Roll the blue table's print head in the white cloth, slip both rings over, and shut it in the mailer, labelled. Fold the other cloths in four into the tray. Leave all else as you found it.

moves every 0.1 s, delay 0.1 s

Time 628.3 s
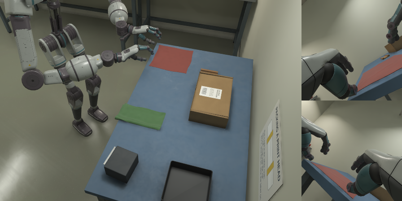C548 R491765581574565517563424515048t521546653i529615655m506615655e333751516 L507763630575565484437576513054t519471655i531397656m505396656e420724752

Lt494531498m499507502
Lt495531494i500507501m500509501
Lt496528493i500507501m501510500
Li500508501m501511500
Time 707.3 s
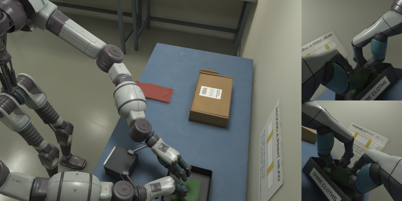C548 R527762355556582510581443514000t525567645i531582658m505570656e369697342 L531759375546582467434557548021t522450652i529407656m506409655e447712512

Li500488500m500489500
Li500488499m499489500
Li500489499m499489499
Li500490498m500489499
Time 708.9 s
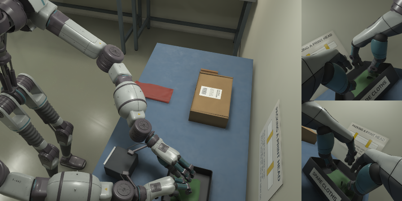C548 R527762355556582510581443514033t522550652i529608656m506600655e369697342 L531759375546582467434557548043t522449652i529385654m506385655e447712512

Rm500512499
Rm500511499
R500499500
R500498500 L500498502
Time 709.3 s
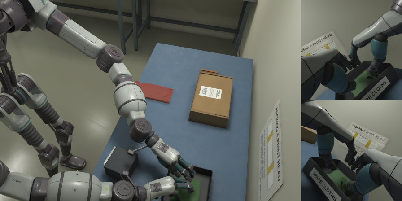C548 R527762355556582510581443514044t522550652i530615655m506614655e369697341 L531759375546582467434557548043t522449652i529385654m506385655e447712512

R500495500 L499495503
R499492500 L499490506
R499489501 L498487508
R499487501500501501500 L498484513
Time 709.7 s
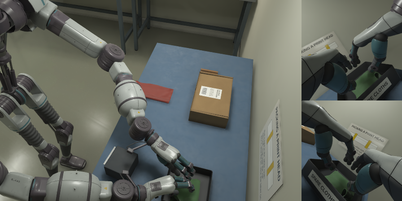C548 R527759355556582510581443514044t522550652i530615655m506615654e368694340 L531756377547582467434557548043t522449652i529385654m506385655e449711515

R500486502500502502500 L497484517499500500500
R502485504500502504500 L497482520499500499500e508495526
R502488505500503505500 L497484523499500499500e508496528
R504489506500505506500 L497485524499501498500e506497530
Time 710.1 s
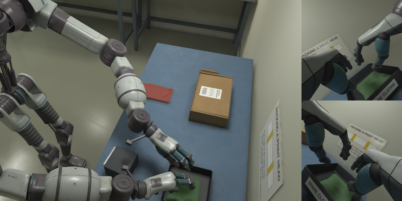C548 R527753356553584508583446512044t522550652i530615655m506615654e371682337 L529748384548581466435559548043t522449652i529385654m506385655e451710525

R503492504499506508500 L496489525499501499500e503501531
R504490503499506508500 L495488526498501498500e502501531
R503490502499506509500e531437509 L495487526
R503493505499506509500 L495489526499500498500
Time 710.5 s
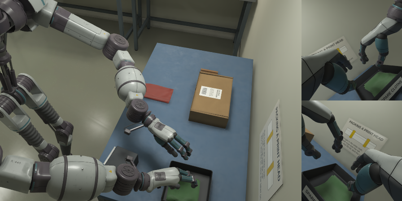C548 R528751358545589504589455505044t522550652i530615655m506615654e381662338 L527744395549579463436561547043t522449652i529385654m506385655e452710538

R505491504499506508500 L496489524499501498500
R504494503499506507500 L497492521499501498500
R503494501499505506500 L498494517499500499500
R502494501499503505500 L498494511499500499500
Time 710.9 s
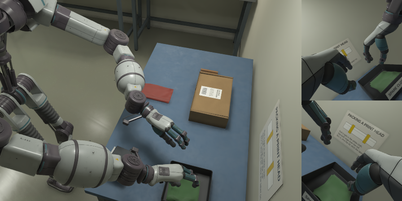C548 R530748359537593500593463498044t522550652i530615655m506615654e390645344 L526740403551577462438564546043t522449652i529385654m506385655e452711547

R501496501 L498495507
R501499501500501502500 L499498504
hold
hold
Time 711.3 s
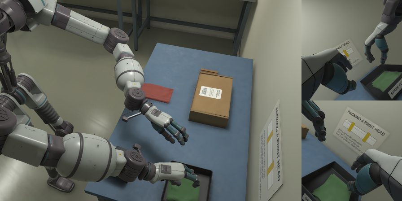C548 R530747359534594499594466497044t522550652i530615655m506615654e393640347 L525739405552577462439564546043t522449652i529385654m506385655e452711550

hold
hold
Lt499510500i501515501m500513500
Lt499513501i502512502m499510502
Lt496528504i502507502m498507503
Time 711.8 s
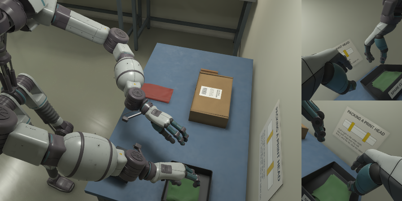C548 R530747359534594499594466497044t522550652i530615655m506615654e394640347 L525738405552577462439564546041t521454652i530393655m506392655e452711550

Lt494531503i501507502m499507503
Lt494531500m499508502
Lt495531497i500508501m500509501
Lt495531494i500509501m500510500
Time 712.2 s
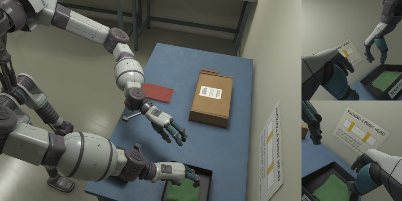C548 R530747359534594499594466497044t522550652i530615655m506615654e394640347 L525739405552577462439564546067t515489655i531402657m504401658e452711550

Lt496526494i500509501m501511500
Lt497521492i499511499m501511499
Lt498513495i499513499m501511499
Lt499507497i499513498m500511498
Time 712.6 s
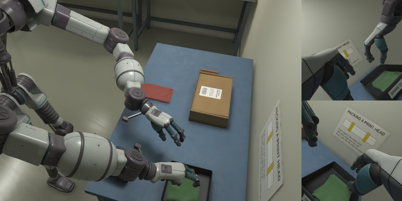C548 R530747359534594499594466497044t522550652i530615655m506615654e394640347 L525739405552577462439564546087t510522647i531414658m505414658e452711550

Li499511498m500511498
Li499511498m501511498
Rt500489500i500486501m500487500 Lm501509498
Rt499485501i501484501m499490502
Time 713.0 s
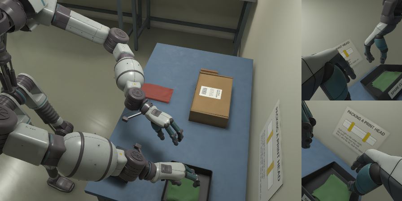C548 R530747359534594499594466497044t522550652i530615655m506614655e394640347 L525739405552577462439564546077t510526646i530429655m506428656e452711550

Rt496471504i502493502m498493503 Li500502499m500502499
Rt494469503i501493502m498493503
Rt494469500i500493501m499493502
Rt495469496i500490500m500491501
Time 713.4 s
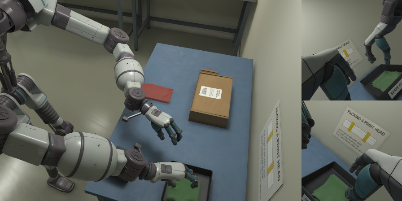C548 R530747359534594499594466497063t517518656i532600658m504602658e394640347 L525739405552577462439564546074t510526645i530432654m506432654e452711550

Rt496471494i500490500m500490500
Rt497478495i499491500m500489500
Rt498484495i499491500m501489499
Rt498488495i499490499m501489499
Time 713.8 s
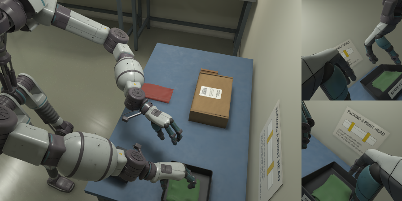C548 R530747359534594499594466497083t512485650i531588658m504589658e394640347 L525739405552577462439564546074t510526645i530432654m506432654e452711550

Rt499491496i500489499m501489499
Ri500489498m501489498
Rt500498499i499489498m501489497
R499500501i499492498m500491498 L500500501
